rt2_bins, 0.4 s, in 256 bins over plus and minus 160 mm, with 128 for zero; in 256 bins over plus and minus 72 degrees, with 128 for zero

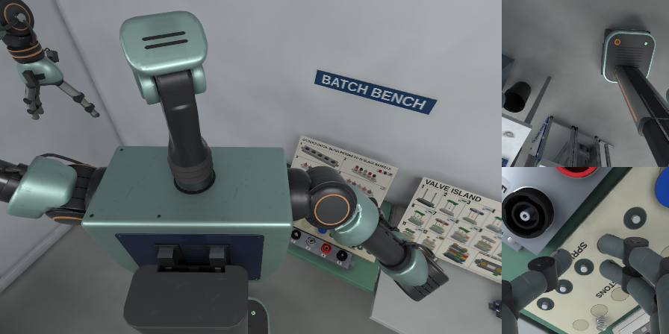R 278 -484 866, 0 0 -100, 96 29 1, 21, tips 0 -19 145, 12 19 147, -12 19 147. L 338 391 1446, 0 0 -100, 0 -100 0, 126, tips 0 75 145, 12 -74 147, -12 -74 147. Base. Camera -235 -92 1882, 66 0 -75, 0 -100 1

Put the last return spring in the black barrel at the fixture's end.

0 158 53 127 127 129 128 212 128 128 128 128 128 128 128 128 128 128 128 128 128 128 128 0 128 128 128 128 128 128 128 128 128 128 128 128
